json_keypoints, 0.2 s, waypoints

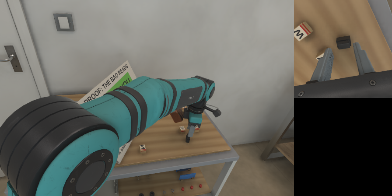R 595 -502 77, 0 0 -100, -97 25 0, 37. Camera 47 -225 631, 82 -11 -56, -9 -99 5
{"arm": {"points": [594.9, -501.7, 196.9, 622.7, -509.0, 77.0, 567.5, -495.0, 76.9]}}

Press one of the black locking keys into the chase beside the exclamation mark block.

{"arm": {"points": [595.8, -496.1, 169.8, 623.1, -504.6, 49.8, 568.7, -487.8, 49.7]}}
